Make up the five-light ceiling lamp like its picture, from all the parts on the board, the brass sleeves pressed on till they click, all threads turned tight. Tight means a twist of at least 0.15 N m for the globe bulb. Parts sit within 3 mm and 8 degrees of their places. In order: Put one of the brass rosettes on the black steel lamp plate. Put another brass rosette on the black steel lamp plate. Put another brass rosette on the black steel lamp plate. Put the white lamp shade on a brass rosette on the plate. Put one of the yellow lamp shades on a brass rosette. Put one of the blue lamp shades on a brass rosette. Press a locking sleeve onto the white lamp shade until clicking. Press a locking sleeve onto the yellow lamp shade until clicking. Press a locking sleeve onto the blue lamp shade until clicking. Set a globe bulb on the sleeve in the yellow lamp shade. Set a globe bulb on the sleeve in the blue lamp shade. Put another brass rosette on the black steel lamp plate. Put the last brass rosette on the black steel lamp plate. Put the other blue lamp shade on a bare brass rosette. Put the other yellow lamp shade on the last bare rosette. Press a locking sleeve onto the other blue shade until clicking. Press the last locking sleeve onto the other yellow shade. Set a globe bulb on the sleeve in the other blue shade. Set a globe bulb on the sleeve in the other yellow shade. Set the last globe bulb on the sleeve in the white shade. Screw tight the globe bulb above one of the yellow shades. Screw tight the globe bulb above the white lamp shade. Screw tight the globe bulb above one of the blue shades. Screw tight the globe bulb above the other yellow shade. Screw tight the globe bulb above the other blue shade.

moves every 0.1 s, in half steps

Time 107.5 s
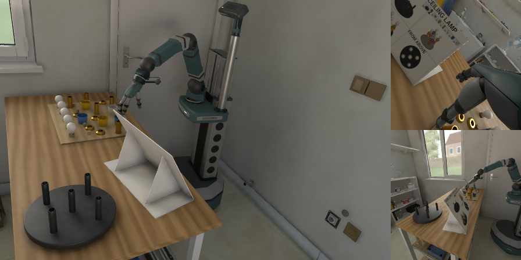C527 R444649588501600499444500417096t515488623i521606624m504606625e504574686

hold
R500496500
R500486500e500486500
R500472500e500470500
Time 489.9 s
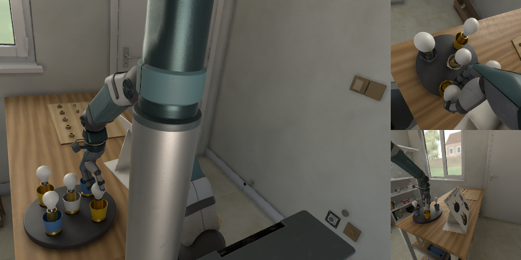C527 R445658445543580458443560556038t516519624i522572625m505572625e485549395

R510502507500612500500
R512502505500612500500
R514500503500612500500
R514502501500614500500
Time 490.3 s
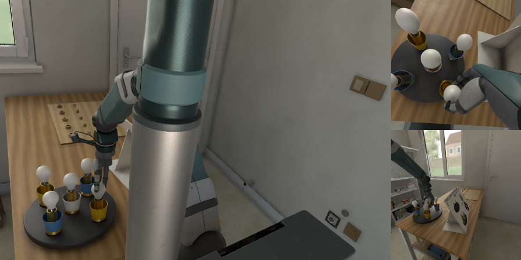C527 R445658445497580440503560580038t516519624i522572625m505572625e489547395

R512502499500614500500
R512502495500614500500
R510502493500612500500
R509502490500612500500
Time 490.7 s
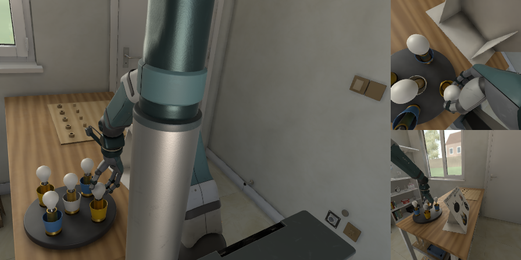C527 R446659445453580462561560551038t516519624i522572625m505572625e493543391

R507502490500614500500
R505502488498612500500
R501502488498612500500
R499502488498610500500
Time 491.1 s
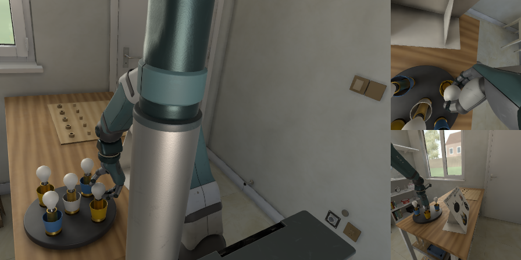C527 R446659444440580509579561489038t516518624i522572625m505572625e494540387

R497502490500602500500
R496502492500582500500
R496500496500556500500
R498500498500530500500
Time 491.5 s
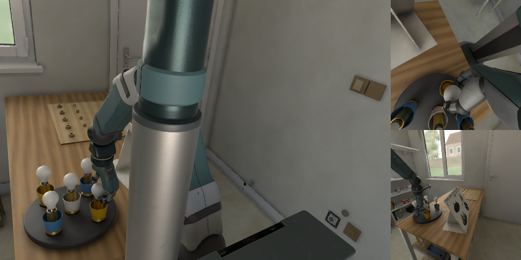C527 R446659444453579538562561450039t516518625i522572625m505572625e493540385

R498502500500512500500
hold
R500500502
hold
Rt501507499i499496499m500498499
Rt500499500i500499500m500499500
Rt500498500i500502500m500502500
Rt500496500i500504500m500504500
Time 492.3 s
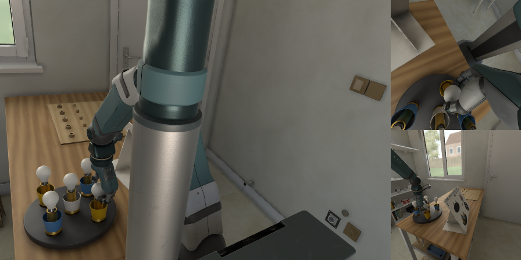C527 R446659444454580539561561448042t515516625i522573625m504573625e492540385

Rt500494500i500508500m500509500
Rt500496500
Rt500499500m500504500
hold
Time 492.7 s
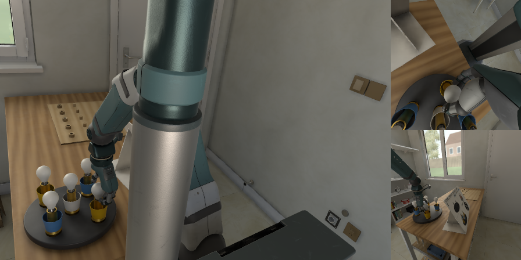C527 R446659444454579539561561449053t515512625i522581625m504581625e492540385

R500500500500492500500i499500500
R502498502500480500500
R504498504500458500500
R504500508500430500500
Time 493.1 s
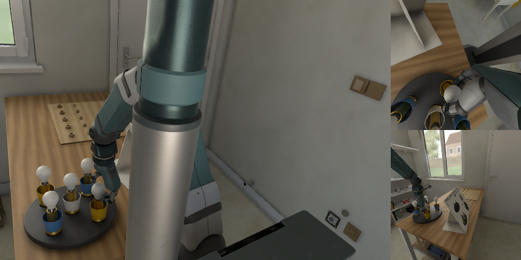C527 R446659444446580528571561464053t515513625i521580625m504581625e493540385

R501500510500408500500
R499500512500394500500
R499500512500386500500
R497500512500386500500
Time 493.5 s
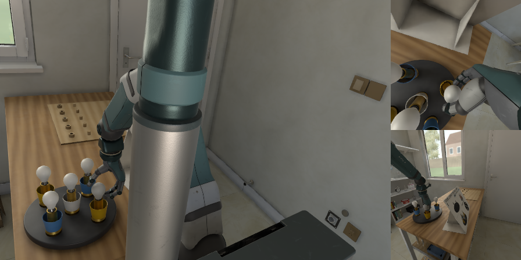C527 R446659445443580481576560525053t515513625i521580625m504581625e494541388

R493498510500390500500
R492500508500398500500
R494500506502416500500
R496500504500444500500
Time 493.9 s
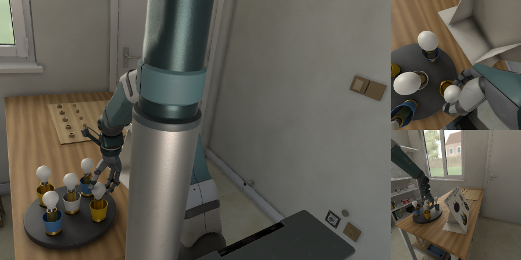C527 R446659445467580450543560567053t515513625i521580625m504581625e492544392

R498500502500468500500
hold
R500500500
hold
hold
